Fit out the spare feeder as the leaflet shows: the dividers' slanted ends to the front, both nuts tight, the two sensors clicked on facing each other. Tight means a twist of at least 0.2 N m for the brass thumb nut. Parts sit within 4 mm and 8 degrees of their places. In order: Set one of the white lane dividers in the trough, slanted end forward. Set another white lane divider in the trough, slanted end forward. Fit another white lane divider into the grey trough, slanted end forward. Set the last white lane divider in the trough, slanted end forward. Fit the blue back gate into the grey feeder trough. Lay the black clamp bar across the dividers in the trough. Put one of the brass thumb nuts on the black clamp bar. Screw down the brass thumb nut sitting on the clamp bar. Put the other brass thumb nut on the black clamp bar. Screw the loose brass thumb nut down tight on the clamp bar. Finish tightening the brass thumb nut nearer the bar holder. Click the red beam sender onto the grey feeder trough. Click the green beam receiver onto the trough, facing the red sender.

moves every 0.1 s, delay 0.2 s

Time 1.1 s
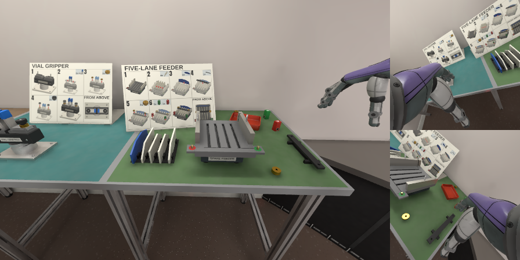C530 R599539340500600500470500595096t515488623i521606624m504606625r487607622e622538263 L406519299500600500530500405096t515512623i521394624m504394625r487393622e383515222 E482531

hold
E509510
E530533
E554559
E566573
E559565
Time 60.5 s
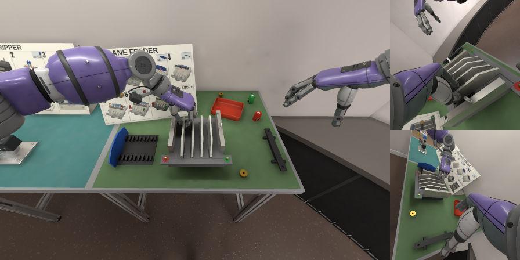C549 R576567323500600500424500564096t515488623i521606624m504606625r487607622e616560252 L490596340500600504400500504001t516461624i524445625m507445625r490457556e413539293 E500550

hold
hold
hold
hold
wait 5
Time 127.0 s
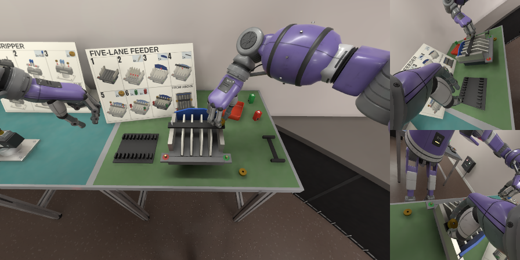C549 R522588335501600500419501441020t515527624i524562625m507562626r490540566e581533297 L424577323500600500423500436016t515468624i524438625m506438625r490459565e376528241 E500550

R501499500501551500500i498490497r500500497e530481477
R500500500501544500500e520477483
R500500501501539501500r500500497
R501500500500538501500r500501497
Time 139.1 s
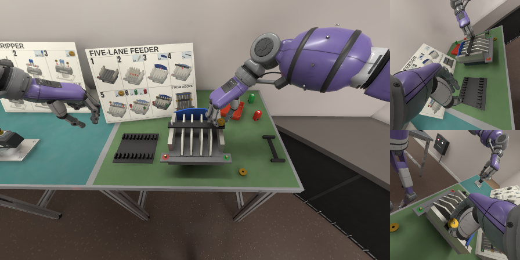C549 R522589335502600500402501481019t514529624i524564625m506563625r490541564e591531292 L424577323500600500423500436016t515468624i524438625m506438625r490459565e376528241 E500550

R500500499500539501500m500492497
R499500499500536501500i498491497r500500497e505478493
R499500498500534500500t504516495r500501497e502483496
R499500498500532500500e502498498
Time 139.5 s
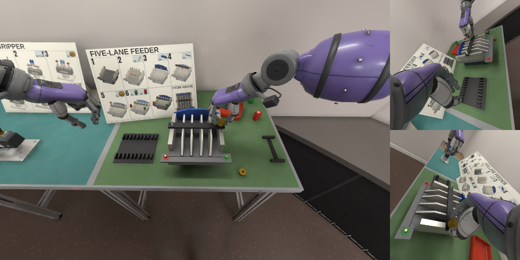C549 R522589335501600500410501543017t514530624i524563625m506561625r490541561e601523284 L424577323500600500423500436016t515468624i524438625m506438625r490459565e376528241 E500550

R499500499500534500500t505516495m500493497r500501497
R499500499501540500500
R499500499501544500500
R498500500501548500500r500501499e478503519
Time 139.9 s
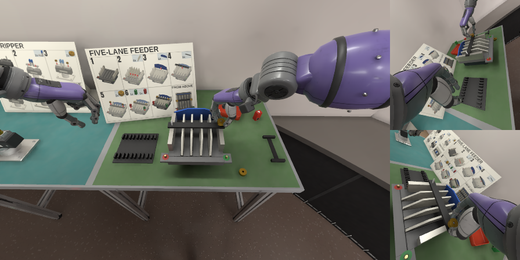C549 R522589335501600499443501582017t514530624i523563625m506561625r490542557e601519283 L424576323500600500423500436016t515468624i524438625m506438625r490459565e376528241 E500550

R498500500501553500500
R498500500501556500500e457501528
R498499500501556499500
R498499501501556499500e451507524
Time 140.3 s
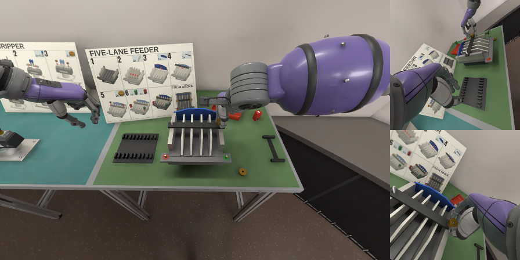C549 R522589335500600499514501599018t515529624i523563625m506561625r490543556e593522291 L424577323500600500424500436016t515468624i524438625m506438625r490459565e376528241 E500550

R498500501500555499500e452499519
R498500501500555499500e451484514
R498500501501555499500e452475509
R498499501501537499500e468482504
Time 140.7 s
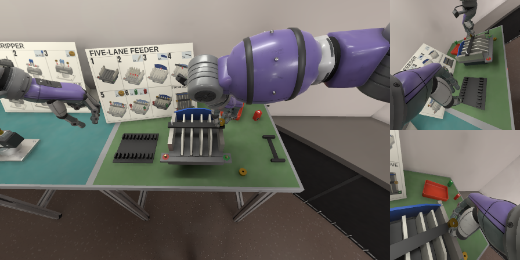C549 R522589335499600499583501556018t514529624i523563625m506561625r490543556e574523300 L424577323500600500423500436016t515468624i524438625m506438625r490459565e376528241 E500550

hold
hold
hold
Rt503513497i499492498m500494498
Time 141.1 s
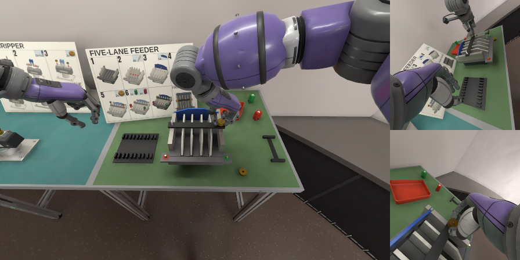C549 R522589334500600500599500516018t515530624i523564625m506561625r490543556e560516302 L424577323500600500423500436016t515468624i524438625m506438625r490459565e376528241 E500550

R500499502501497500500t501505499i500497499m500498499
R500499502501491500500t500499500i500501500m500501500
R500498502501482500500t500499500
R500496502500466500500t500498500i500502500m500502500e517487494
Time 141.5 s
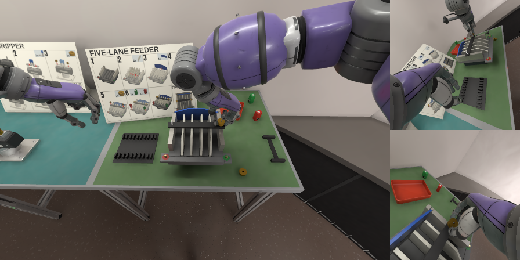C549 R522589334500600500598500520019t515529624i524564625m506562625r490543556e561516302 L424577323500600500423500436016t515468624i524438625m506438625r490459565e376528241 E500550

R500495502500451500500t500498500i500502500m500502500e528481489
R500496501500445500500t500498500m500502500e537485486
R500498500500445500500e542492483
R500501499500444501500e546496479
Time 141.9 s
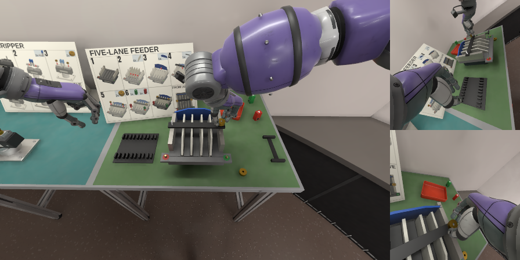C549 R522587335500600500571500570024t515527624i524567625m506565625r490543556e568511300 L424577323500600500423500436016t515468624i524438625m506438625r490459565e376529241 E500550

R500500500500444501500m500503500r500498504
R501499500500444501500i500501500r500497506e543500474
R501500500500446501500r500497507
R500500500500456501500r500499506e521495483
